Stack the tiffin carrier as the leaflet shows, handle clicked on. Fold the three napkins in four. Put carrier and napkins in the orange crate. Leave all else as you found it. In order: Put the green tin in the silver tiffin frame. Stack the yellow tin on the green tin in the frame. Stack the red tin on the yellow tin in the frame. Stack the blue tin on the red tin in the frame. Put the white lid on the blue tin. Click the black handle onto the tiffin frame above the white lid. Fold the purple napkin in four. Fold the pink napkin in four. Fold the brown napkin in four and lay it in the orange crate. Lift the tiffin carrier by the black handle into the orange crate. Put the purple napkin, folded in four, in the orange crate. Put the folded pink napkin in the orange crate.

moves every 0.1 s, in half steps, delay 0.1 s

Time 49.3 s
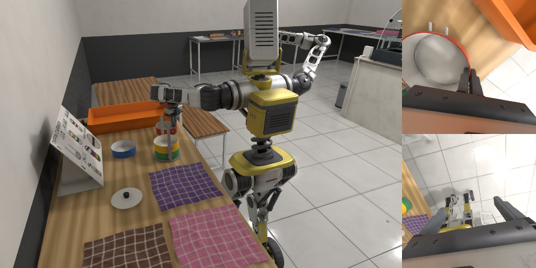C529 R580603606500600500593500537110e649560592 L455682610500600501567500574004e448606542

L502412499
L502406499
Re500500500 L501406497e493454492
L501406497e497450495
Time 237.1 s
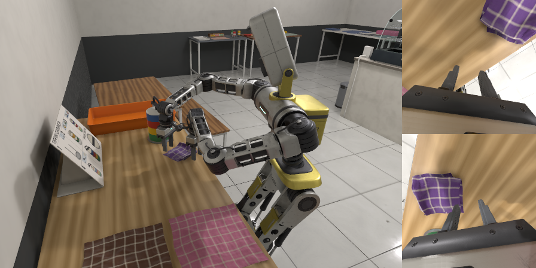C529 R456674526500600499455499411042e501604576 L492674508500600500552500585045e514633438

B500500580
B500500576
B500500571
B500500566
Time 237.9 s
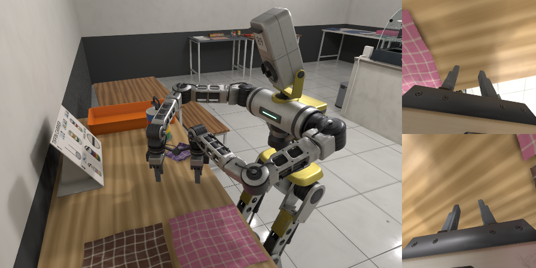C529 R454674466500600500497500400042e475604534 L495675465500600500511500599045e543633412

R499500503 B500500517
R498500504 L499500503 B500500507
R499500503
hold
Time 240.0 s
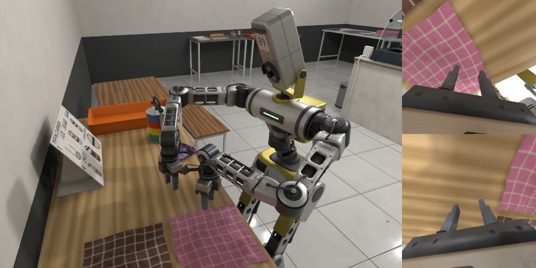C529 R468675455500600499564500423045e472604526 L505676429500600499545500589045e563631388

R523504489500466500500 L512502445500520500500
R524504486500466500500 L512502445500520500500
R525506483500466500500 L514502444500522500500
R527506482500468500500 L515502445500522500500
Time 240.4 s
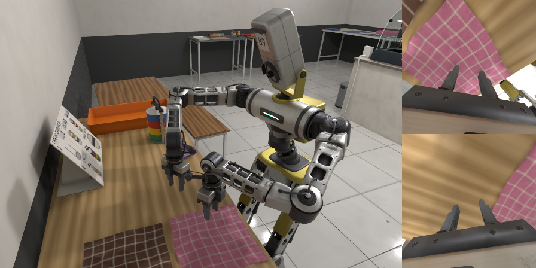C529 R474676453500600499581500441045e473605524 L507676417500600500559500581045e570630382

R528506481500468500500 L513504446500520500500
R528506481500466500500 L513506446500520500500
R526506480500466500500e503498477 L513508446500522500500
R526506480500466500500e504498475 L514512448500522500500
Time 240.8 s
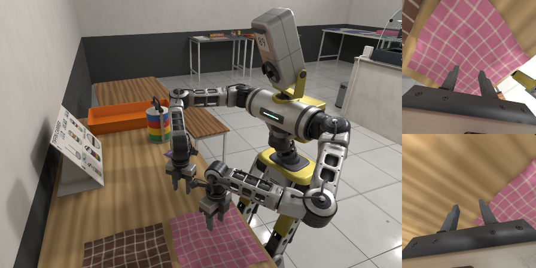C529 R479677449500600500593500463045e473606519 L510677405499600500571500571045e577629377

R526506480500468500500e503500477 L514514448499520498500
R527508482500468500500 L515516450499520498500
R527506482500466500500 L513516451500522500500
R527506482500466500500 L513520451500522500500
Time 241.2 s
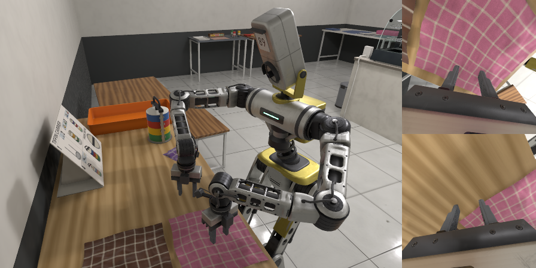C529 R484678445500600500599500484045e474606514 L513679395500600500580500560045e582628374

R527508479500466500500 L513522451500520500500e523494489
R529516478500468500500 L513524451500520500500
R533524476500468500500 L511522452500520500500
R531530477500472500500 L511520459500520500500
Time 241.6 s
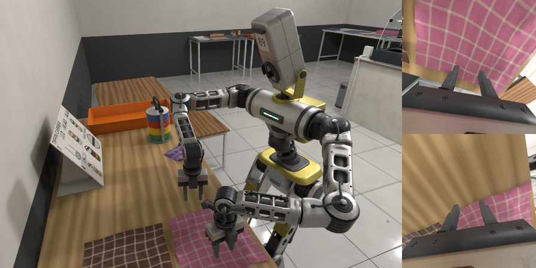C529 R491681441500600500599500512045e475607509 L516684383500600500589500546045e587627372

R529534478500476500500 L510518466498516501500
R522530483500482500500 L507514475498512501500
R516522488498486501500 L503508482500508500500
R508512493 L503504489
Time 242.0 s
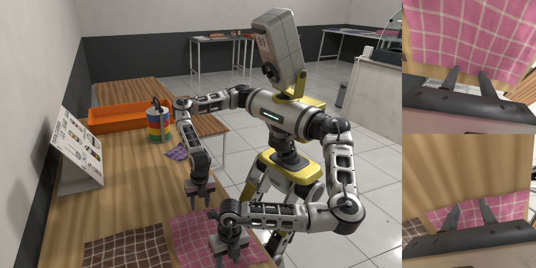C529 R497687436500600500595500530045e478611503 L518688376500600500594500534045e590628371

hold
hold
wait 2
R503508501 L496508509
R504518500 L496518516
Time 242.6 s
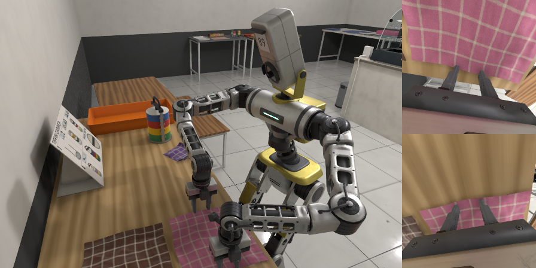C529 R498689436500600499595501533045e478612502 L519689375500600500594500533045e590628371

R504520500 L496520514
R502516499 L499516505
R500510500 L501510502
R500506500 L500506500
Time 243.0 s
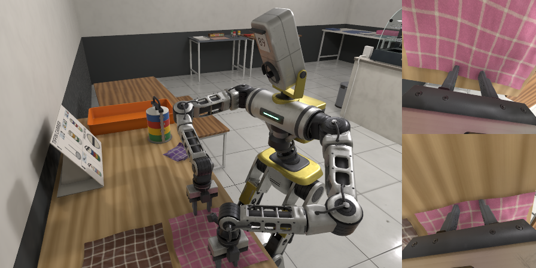C529 R499692435500600499595501533045e479614501 L518692377500600500594500533045e589630372

L500504500
hold
hold
R500504500500500500490 L500504500500500500491
R500504500500500500490
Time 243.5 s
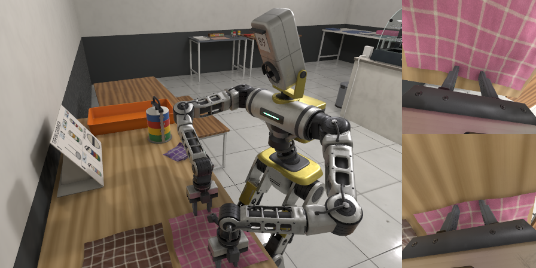C529 R499693435500600499595500533045e479614501 L518693377500600500594500533045e589630372

hold
hold
R500504500500500500492 L502504499500500500490
L502504499500500500490
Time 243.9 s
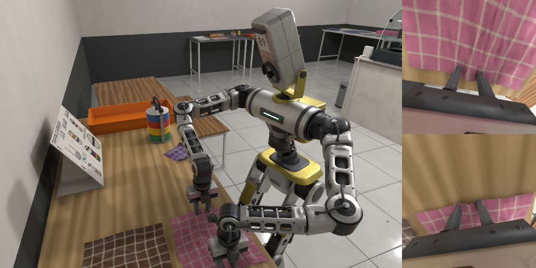C529 R499693435500600499595500533027e479614501 L518693377500600500594500533026e589630372

hold
hold
R500504500500500500490 L500504500500500500492
hold
hold
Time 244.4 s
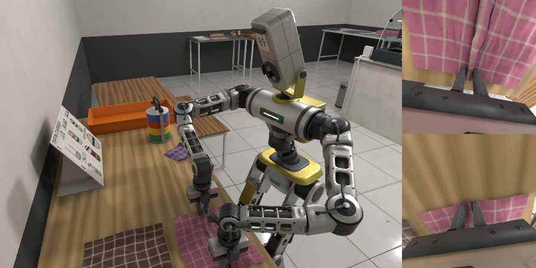C529 R499693435500600499595500533017e479614501 L518693377499600499594501533018e590630372

hold
R498504501500500500492 L500504500502500499491
hold
hold
hold
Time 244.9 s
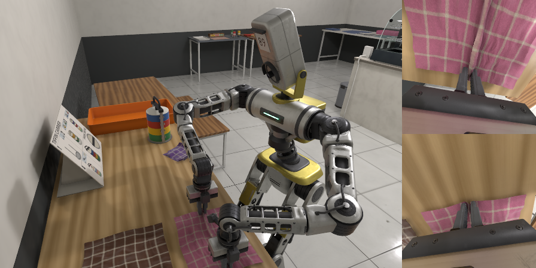C529 R499693435500600499594500533009e479614501 L518693377500600500594500533008e590630372

R500504500500500500495 L500504500500500500495
R500504500500500500495
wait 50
R498496501 L500496500
R498488501 L500486500
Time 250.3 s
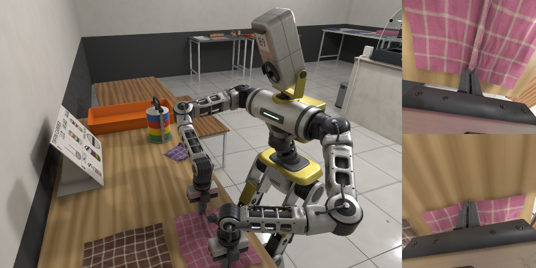C529 R499693435500600499594500533002e479614501 L518692377500600500594500533002e590630372

R499474498500502500500 L500472500500502500500
R500464500 L498462501
R497454502500502500500 L494452501500502500500
R493446504500502500500 L489446504500502500500
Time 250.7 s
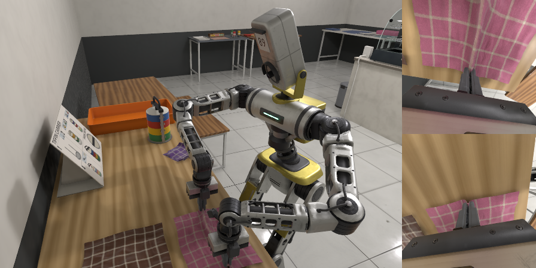C529 R499687435500600499595500532002e478612502 L518686377500600500595500532002e590628371

R490444506502502499500 L483442507500502500500
R484446509 L480444509500502500500
R481446511500502500500 L476446507500502500500
R479448512 L474448508500502500500
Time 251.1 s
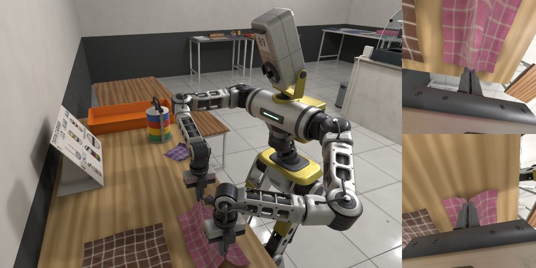C529 R496675437500600500595500531002e477606505 L514674379500600500595500531002e587624371

R477450511500502500500e495468519 L469450511500504500500e467472507
R470454513500504500500 L464454509
R461460513 L458462511499502498500
R455468514502504499500 L450470510500502500500
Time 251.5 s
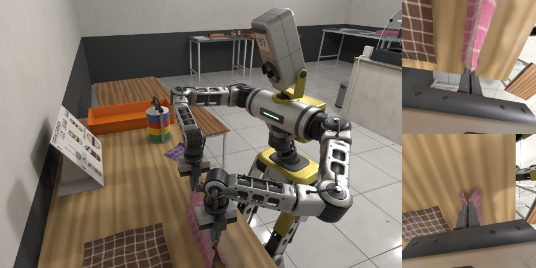C529 R490664439500600499596500529002e476600509 L507664381500600500596500529002e580618372

R451476515 L444478511500504500500
R450482513500504500500 L444484511
R454488513 L450488510498502501500
R462490510501502502500 L460490507498502501500
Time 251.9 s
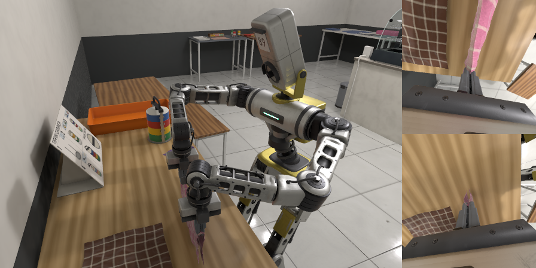C529 R480660442500600499597500526002e475598514 L496659383500600500596500527002e568615378

R472492507 L470492504
R480494505 L479494503500502500500
R489498504500502500500 L489498502
hold
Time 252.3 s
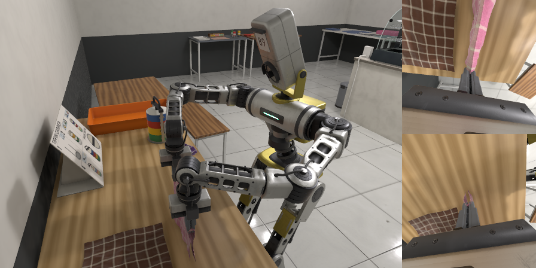C529 R475658444500600500597500526002e474597516 L490658384500600500597500525002e562613383

hold
hold
hold
hold
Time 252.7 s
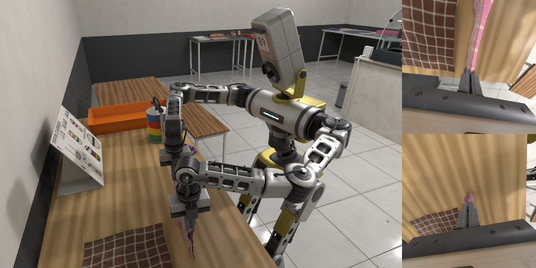C529 R474658444500600500597500525002e474597516 L490658384500600500597500525002e561613384

R500500500
hold
hold
R503506501499500503500 L503506501499500503500
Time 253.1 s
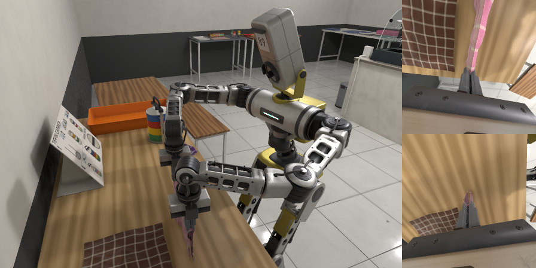C529 R474658444500600500597500525002e474597516 L490658384500600500597500525002e561613384

R508512502 L508512502499500505500
R514518504499500505500 L514518504499500505500
R519524505499500510500 L518524503498500508500
R525530507496500514500 L524530505497500511500
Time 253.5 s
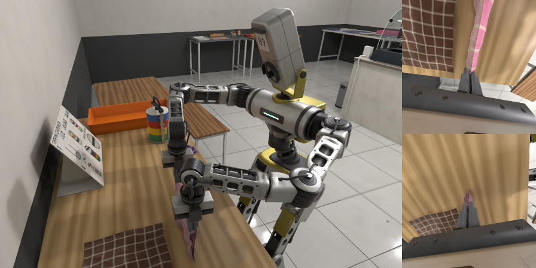C529 R476660444497600499597503525002e474598517 L491660384497600499597503525002e564615381

R529534506496500514500 L529534506496500514500
R533534509496500514500 L532534507496500516500
R533534509495500515500 L533534509497500515500
R533532509496500516500 L533534509497500515500e556520477
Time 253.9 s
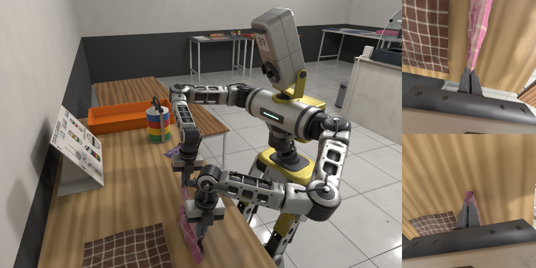C529 R483668446486599496596514525002e474599517 L498668386486599496596515525002e575620375

R533532509497500515500 L533534509496500514500e555514480
R535532508496500514500 L535534508495500515500
R535532508495500515500 L535532508496500516500
R533532509496500516500 L533530509496500516500
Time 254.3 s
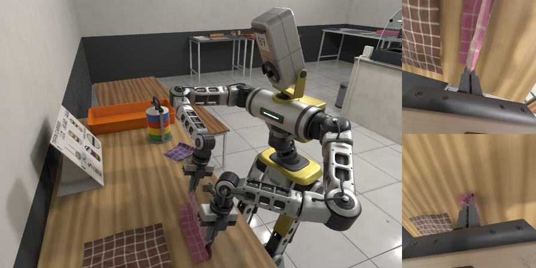C529 R490675448475597493594526524002e474601515 L505675388475596493593526524002e586624371

R532530507497500518500 L532530507496500516500
R532528507497500518500e507510468 L532530507496500516500
R530526508496500516500e511510463 L530528508496500516500
R527526507496500516500 L527526507497500518500
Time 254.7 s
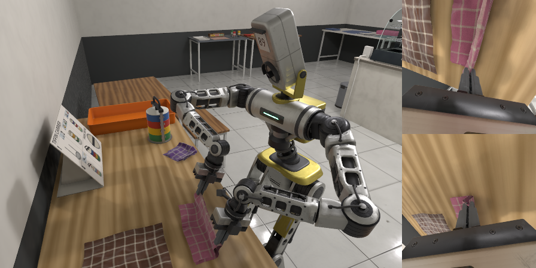C529 R497681449463592490589539523002e475604509 L512681390463592490589539524002e598628369

R527526507497500518500 L527524507497500518500
R529524506497500518500 L529524506496500516500
R529520506496500516500 L526522506496500516500
R523516508496500514500 L524518505496500516500
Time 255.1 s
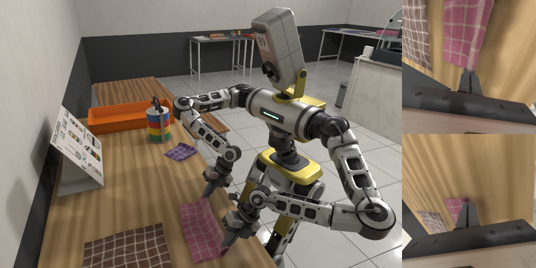C529 R503686451451586487583551522002e478608501 L518686391451586487584550522002e609631369

R517512506496500514500 L519512505496500514500
R514510504497500511500 L514506504498502508500
R510506501 L508504502499500505500
R504502502499500503500 L504504502
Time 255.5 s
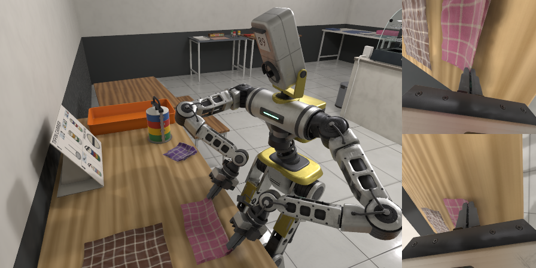C529 R506689452444581485579558520002e482612495 L521688392444582485579558520002e616632370

hold
hold
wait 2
R497498499500500500508 L499498498500500500508
R495496499500500500522 L496496498500500500522
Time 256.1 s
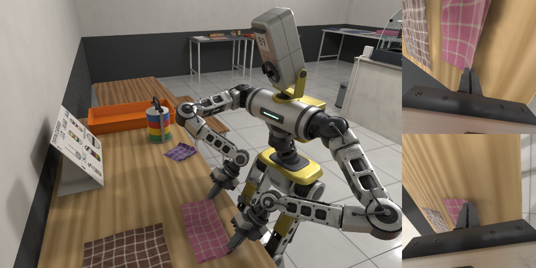C529 R506689452443581484578559520002e482613494 L522689392444581485578559521002e617632370

R491494496 L491492496
R491492496502500499500 L489490497
R502486499502500492500 L500486500502500492500
R514482504503500482500 L514482504505500481500
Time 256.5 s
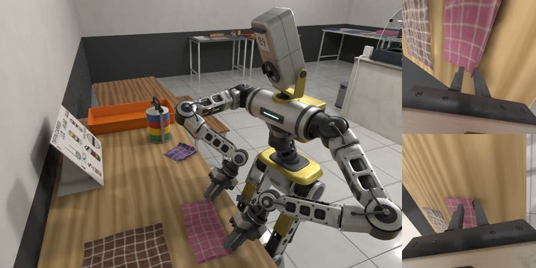C529 R505688452444581485578559521024e481611495 L520688392444581485578558521024e616632370

R523478508507500473500 L523478508506500474500
R527476507509500472500 L527476507507500473500
R519484505505500481500 L519484505505500481500
L508494502
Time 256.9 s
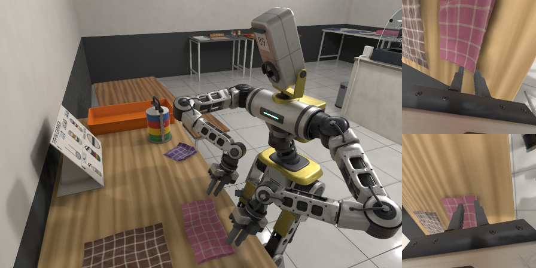C529 R509683453458590489587544523024e479608500 L524683393458590488587544523024e613628368

hold
R500500500
hold
R498498501501504497500 L503498501501496497500
R497498502500508493504 L504498502503492494504
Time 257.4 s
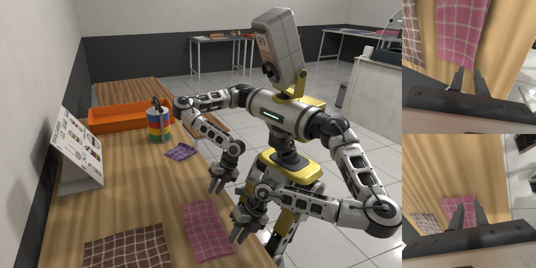C529 R510683453461591489589540523024e478608501 L526682393461591489588540524024e612628368

R494496506500512488500 L506496503506488490500
R493494508501514486503 L509496504507484489503
R493494508500516484500 L510494506508482486500
R495494507500516484503 L510494506508482486503
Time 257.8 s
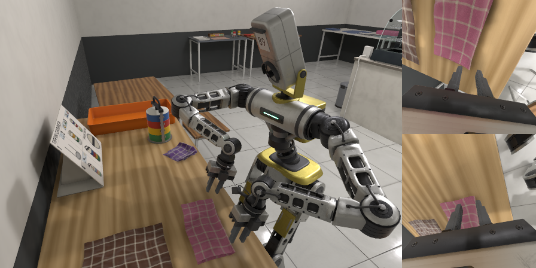C529 R509682454468595493593532515031e477608505 L527682394469594490588533534031e610628368

R493494508500516484500 L510492506508482486500
R493492508500516484503 L510494506507480484500
R493492508500518484500 L510494506507480484500
R495494507502518483500 L511494507508482486505
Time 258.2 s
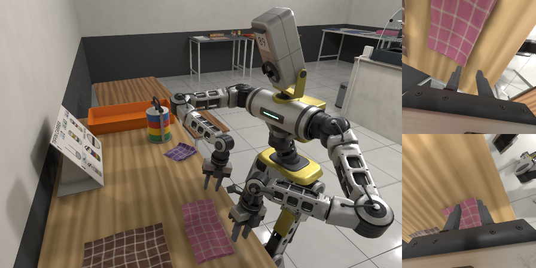C529 R508680456480598496598520503037e475608512 L529680395481598492585521548034e605628368

R495494507502516483500 L510492506508482486500
R495492507500516484505 L510494506508482486503
R493494508500516484500 L510494506508482486500
R492494507501516486500 L510494506508482486500
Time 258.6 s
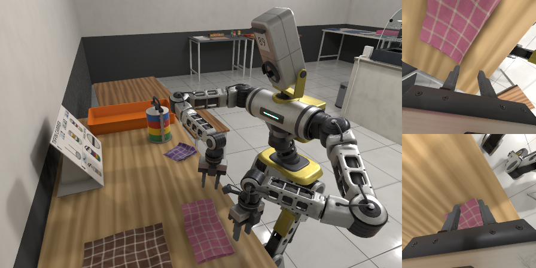C529 R507679457490599498599510492042e473609517 L531679396490599495580510559042e602628369

R494494506502512487500 L507494505505486488500
R498496504501510490500 L505496504504490491500
hold
R500498500499502498503
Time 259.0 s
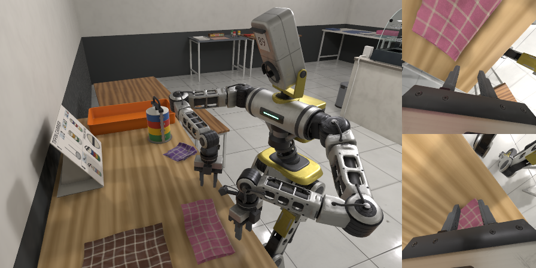C529 R505678459500600500598500482042e473609522 L533678398500600500574500567042e599628369

L500500500
R500500500
hold
L500500500500498500500
hold
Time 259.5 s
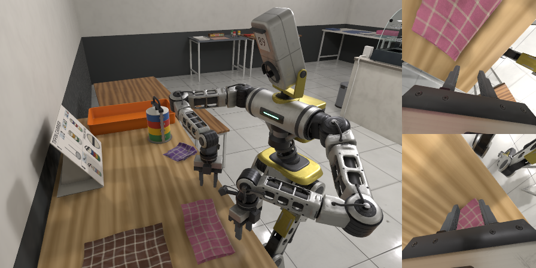C529 R505677459500600499598500482045e473609522 L533678398500600500574500567042e599628369

L500500500500500500500
hold
hold
R496500498500502500500 L500500500500496500500
R493500492500508500500 L498500501500492500500
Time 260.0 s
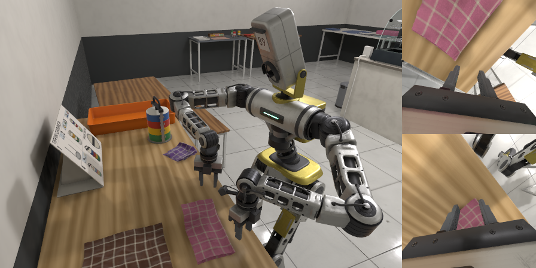C529 R505677459500600499598500482045e473609522 L533678398500600500573500568042e599628369

R490500487500512500500 L498500501500488500500
R487500482500516500500 L497502502500484500503
R484500477500520500500 L495502503500480500500
R482502473500524500500 L495502503500476500500
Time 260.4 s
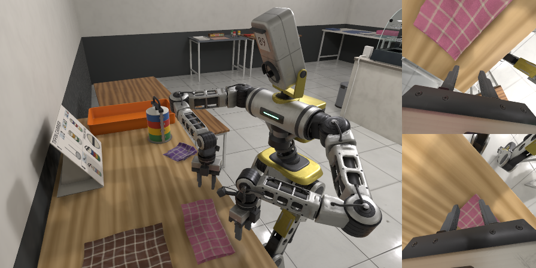C529 R503677456500600499596500472045e473610521 L533678398500600500566500575045e599628369

R480502474500526500500e504498479 L495500503500474500500
R480500474500526500500e502492483 L495500503500476500500
R479500473500526500500e503498482 L493502504500476500500e493500500
R479502473500526500500 L493502504500474500500
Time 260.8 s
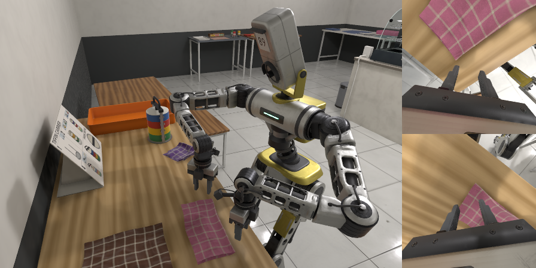C529 R499678450500600500589500455045e474609517 L531678399500600500551500586045e597629370

R479500473500526500500 L492498502500474500500
R479502473500526500500 L496502505500476500500
R479500473500526500500 L495502503500474500500
R479502473498526501500 L495502503500474500500
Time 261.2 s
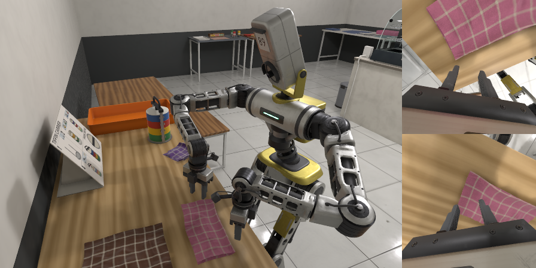C529 R495678444500600500578500438045e474610513 L530678399500600500534500594045e596629370

R479502473498526501500 L495502503500474500500
R479500473500526500500 L493500504500476500500
R479500473500526500500 L493502504500476500500
R481502472500524500500 L492502507500476500500
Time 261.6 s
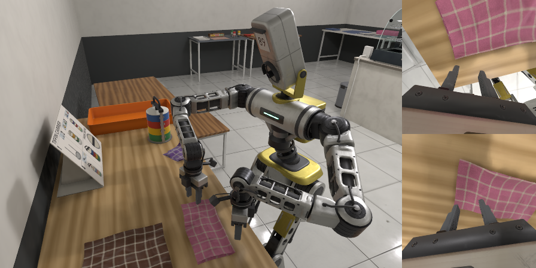C529 R491678439500600500567500426045e476611509 L529679400500600500518500598045e594630371

R486504469500524500500 L487506514501474502500
R491506464500526500500 L482508520500474504500
R497512455501526497500 L476514530500476507500
R506518446503524494500 L471518538499478510500
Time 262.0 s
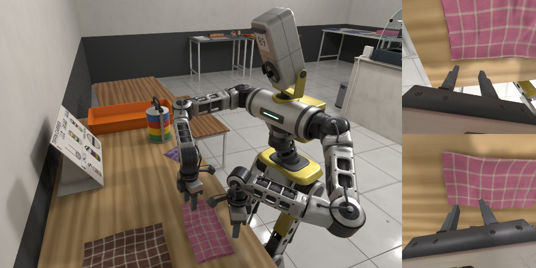C529 R488679431501600500550500413045e478612503 L526680403498600500497500600045e592632372

R514522441502522492500 L465520543497478511500
R518522439502522492500 L463520544497478511500
R517520446503520494500 L467518542499482510500
R515518454503516494500 L474516536501484509500
